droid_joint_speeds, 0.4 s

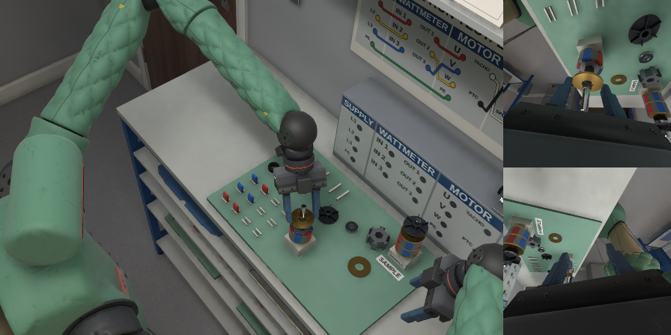R joints -36 112 47 107 136 -94 88, 618 -424 211, -27 37 -89, -81 -59 0, 68. L joints 123 26 -112 117 -49 50 -37, 583 -108 139, -16 -42 -89, 94 -34 0, 53. Torso joints 512. Camera 94 -678 1246, 33 53 -78, 85 -53 0

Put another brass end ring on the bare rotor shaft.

[0.00, 0.00, 0.00, 0.00, 0.00, 0.00, 0.00, 0.38, -0.01, 0.00, -0.01, 0.01, -0.01, -0.01, 0.00, 0.60, 0.000]
